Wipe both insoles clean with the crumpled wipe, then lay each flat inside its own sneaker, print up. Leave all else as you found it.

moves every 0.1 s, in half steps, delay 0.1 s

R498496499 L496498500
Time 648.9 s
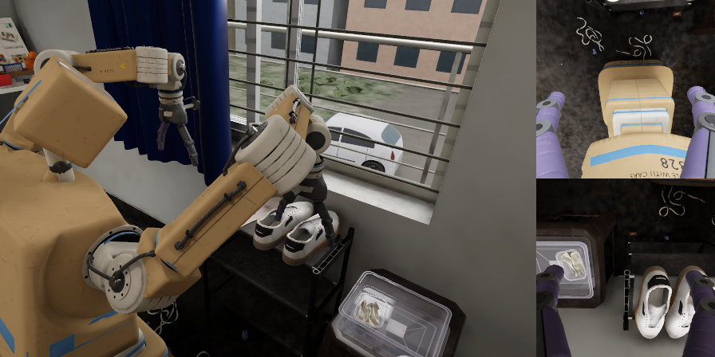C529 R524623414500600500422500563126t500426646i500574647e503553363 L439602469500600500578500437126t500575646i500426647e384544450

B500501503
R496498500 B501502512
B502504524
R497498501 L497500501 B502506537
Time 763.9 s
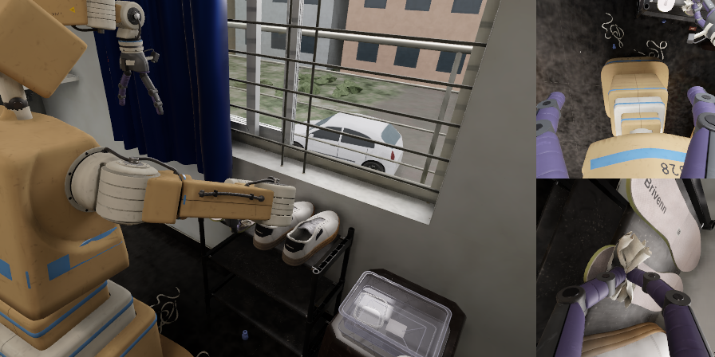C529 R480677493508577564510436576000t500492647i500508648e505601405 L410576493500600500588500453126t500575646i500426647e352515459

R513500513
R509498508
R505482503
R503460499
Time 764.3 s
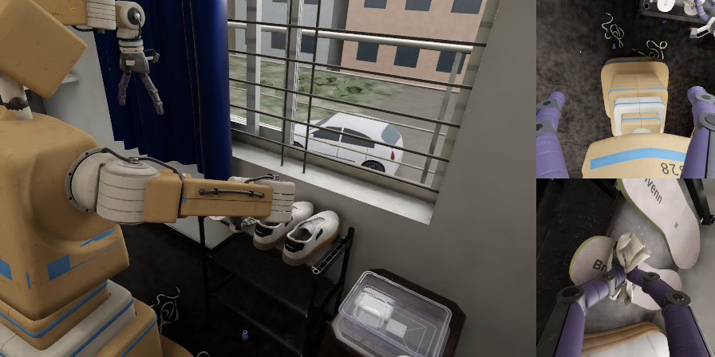C529 R483677495508577564510436576000t500492647i500508648e505599407 L410576493500600500588500453126t500575646i500426647e352515459

R503432495
R507412488
R519404481
R529406476e521442473
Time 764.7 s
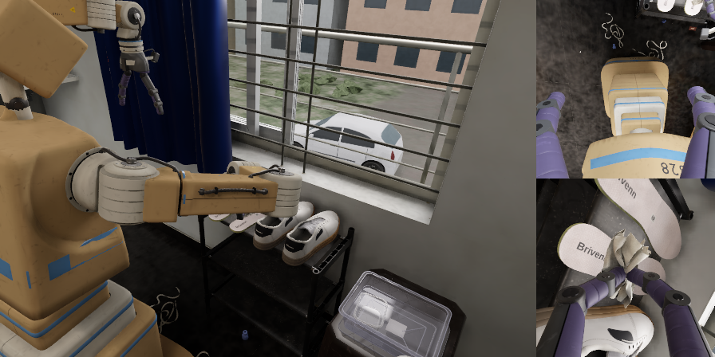C529 R484663494508576564509435576000t500492647i500508648e507594405 L410576493500600500588500453126t500575646i500426647e352515459

R547420463
R562440449
R576466439
R580484440
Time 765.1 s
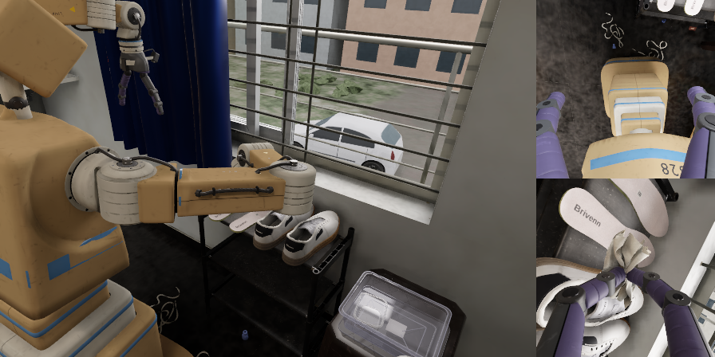C529 R495649485508576564510435576000t500492647i500508648e513584394 L410576493500600500588500453126t500575646i500426647e352515460

R582494438
R577492442
R547494463
R518496486
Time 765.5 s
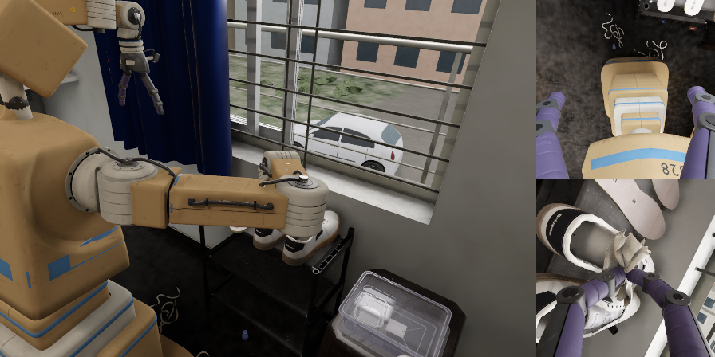C529 R512648473508577564510436576000t500492647i500508648e515582377 L410576493500600500588500453126t500575646i500426647e352515460

hold
hold
hold
hold
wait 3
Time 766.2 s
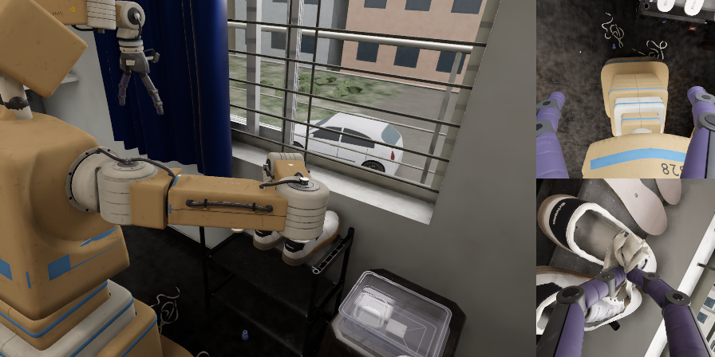C529 R513648473508577564510436576000t500492647i500508648e515582375 L410576493500600500588500453126t500575646i500426647e352515460

R527496468493512493500
R558498435485524486500
R572498423483528482500e500484474
R572498423480528483500e500484486
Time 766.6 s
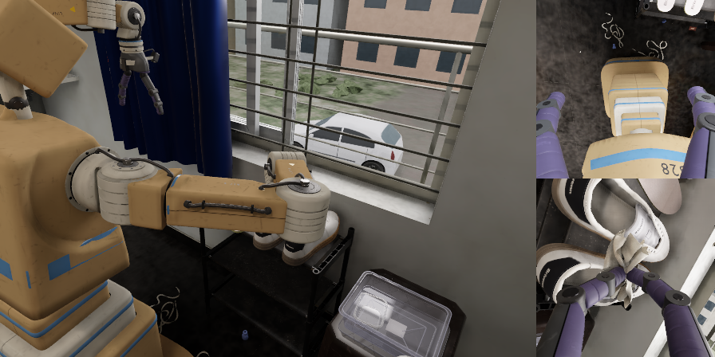C529 R521648464519580557514440579000t500492647i500508648e515581371 L410576493500600500588500453126t500575646i500426647e352515460

R575500422480528483500e497488489
R576502420480530483500
R572504423481530481500
R572510423478530482500
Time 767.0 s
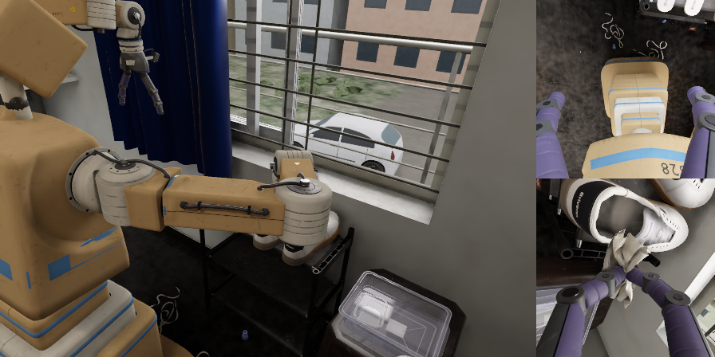C529 R537649447539583540524449583000t500492647i500508647e515578367 L410576493500600500588500453126t500575646i500426647e352515459

R570516426478530486500
R568524425478530493500
R566534428479526503500
R566542428479524511500
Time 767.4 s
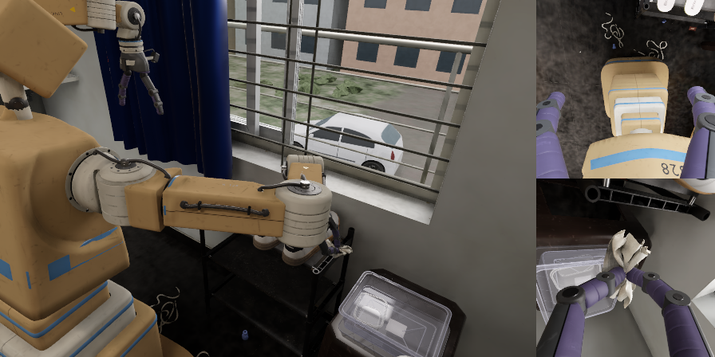C529 R552654431550584519538459583000t500492647i500508647e515579367 L410576493500600500588500453126t500575646i500426647e352515460

R562552431477524514500
R559558433479524515500
R552560440482522514500
R546562449484518511500
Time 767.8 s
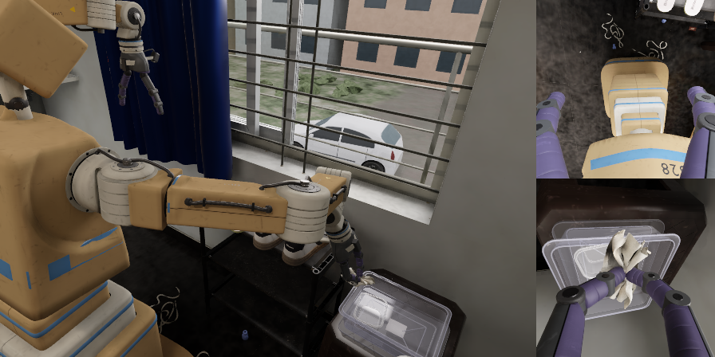C529 R566666416542591497555477580000t500492647i500508647e515582372 L410576493500600500588500453126t500575646i500426647e352515460

R532562468490510505500
R521564482e492532542
R514562490
R511556493
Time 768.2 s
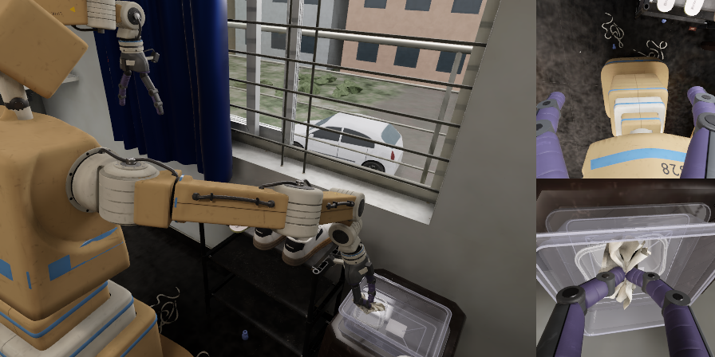C529 R572681410537592489561485578000t500492647i500507647e514588382 L410576493500600500588500453126t500575646i500426647e352515460

R506536494
R501510498
hold
hold
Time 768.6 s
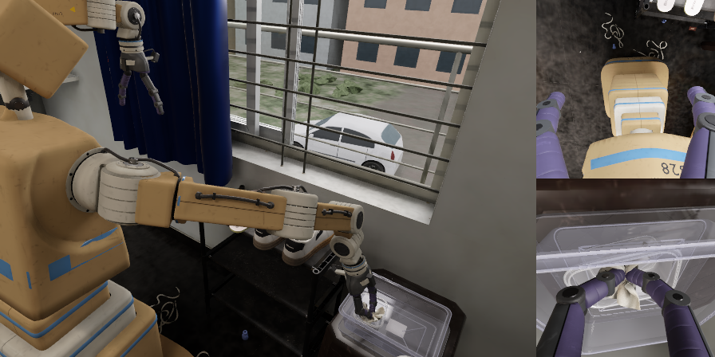C529 R574687409538592489561484578000t500492647i500507647e513593386 L410576493500600500588500453126t500575646i500426647e352515460

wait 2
Rt500523486i500467479
Rt500511493i500482490
Rt500497498i500501498
Rt500492499i500509499
Rt500492500i500511500
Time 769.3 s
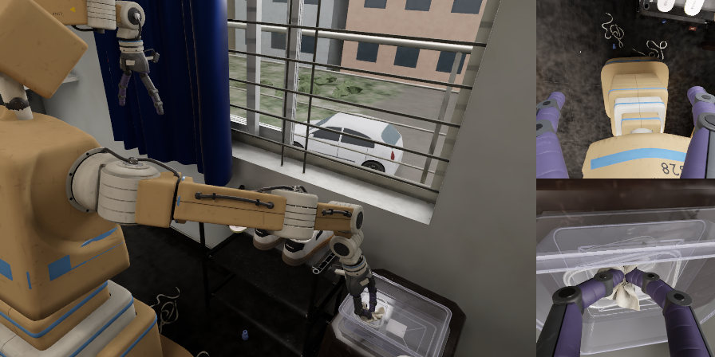C529 R574687409538592489561484578001t500490646i500507646e513593386 L410576493500600500588500453126t500575646i500426647e352515460

hold
Rt500498500i500504501
hold
R492474502t500501500i500499500
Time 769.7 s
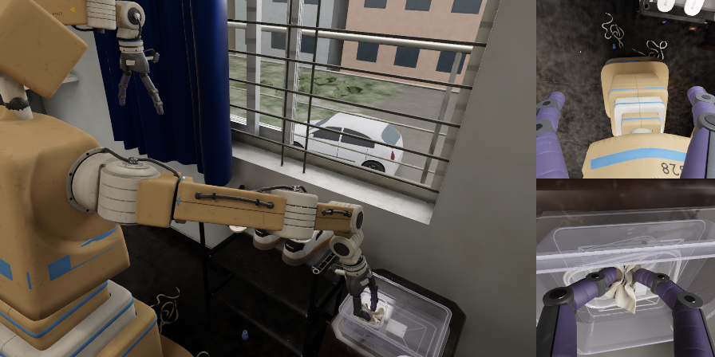C529 R574687409538592489561484578018t500483646i500517647e513593386 L410576493500600500588500453126t500575646i500426647e352515460

R481432507502500501500
R472404515503498499500
R462404526506492494500
R453414541511486490500
